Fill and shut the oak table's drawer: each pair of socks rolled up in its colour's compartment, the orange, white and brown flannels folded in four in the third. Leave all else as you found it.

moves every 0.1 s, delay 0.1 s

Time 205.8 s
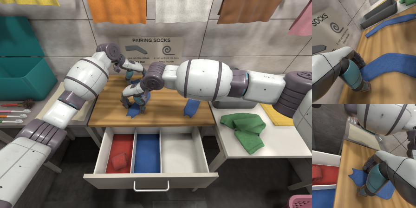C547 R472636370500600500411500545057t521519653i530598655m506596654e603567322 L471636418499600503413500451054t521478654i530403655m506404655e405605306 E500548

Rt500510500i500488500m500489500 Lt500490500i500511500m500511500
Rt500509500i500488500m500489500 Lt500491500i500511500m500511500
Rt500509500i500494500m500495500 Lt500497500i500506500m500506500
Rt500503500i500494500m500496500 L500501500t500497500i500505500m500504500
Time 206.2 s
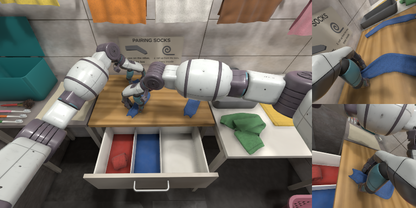C547 R472636370500600500411500545037t522529653i530587655m506585654e602567322 L471636418499600503413500451034t522469654i530414655m506415655e405605306 E500548

Rt500503500 Lt500496499i500504499m500502499
Rt500502499i500496499 L500502500t500491498i500507499m500504499
R501501500t500507498i500493498m500497499 Lt501489497i500508498m500504498
Rt501511497i500491498m500496499 Lt500493498i500505499m500503499
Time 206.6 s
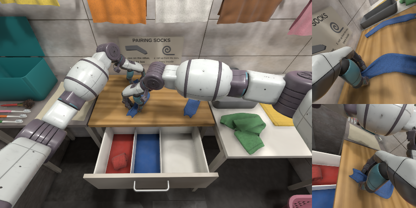C547 R472636370500600499411501545026t522535652i530581654m506583654e602567322 L471637418499600503413500451018t522460651i530423653m506420653e405605306 E500548

R500500500t501510498m500496499 L500501501t500498500i500501500
Lt499503501i500498501m500500501
R500501500t500502500m500498500 L500501500t500504501
Rt499498501 Lt500503501
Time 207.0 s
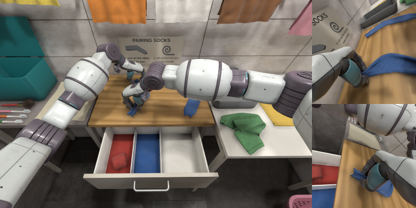C547 R472636370501600499411501545014t523542651i530575653m506579653e602567322 L471637418499600503413500451020t522461652i530423654m506420654e405605306 E500548

R500502500t499496502i500501501
Ri500502501 Lt500502501
R500502500t499497501m500500501 Lm500501500
Ri500501501m500499501 L500501500
R500502500
Rt500497501
hold
